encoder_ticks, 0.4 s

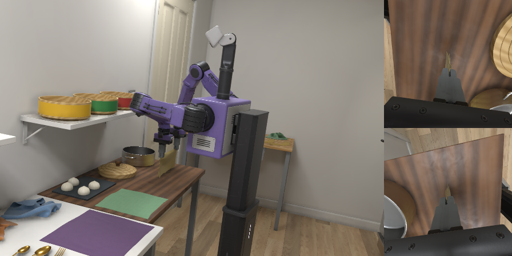R joints 136 -9 -19 114 -151 35 31, 443 -332 933, 0 -1 -100, -99 -15 0, 2. L joints 95 -2 71 86 -59 -84 29, 410 -107 933, 0 0 -100, 99 16 0, 2. Torso joints 813. Base. Camera -567 1549 1457, 43 -88 -18, -88 -45 11
3598,1951,1837,3345,328,2448,2396,2,3134,2025,2854,3028,1380,1089,2383,2,813,0,0,2048

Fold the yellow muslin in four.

3623,1856,1920,3366,374,2449,2465,2,3157,2169,2833,3180,1340,1105,2391,1,812,0,0,2048
